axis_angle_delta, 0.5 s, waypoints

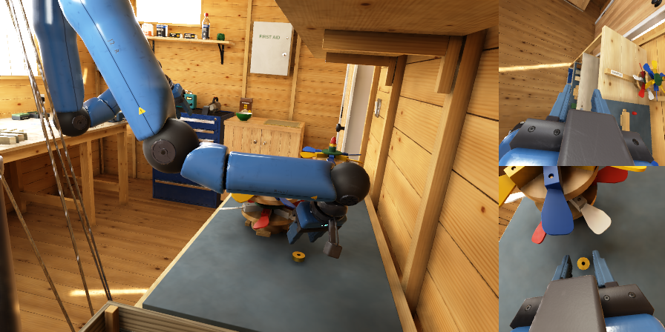R 507 -364 78, 16 59 -79, 96 -27 0, 42. L 505 370 255, 65 23 -73, 63 -69 34, 41. Base. Camera 16 -865 432, 53 80 -27, 84 -53 8

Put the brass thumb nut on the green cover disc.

right position: -0.2 0.1 -4.1; rotation: 0.06 -0.99 -0.14 0.4; gripper: 0.2
left position: 0.0 0.0 0.0
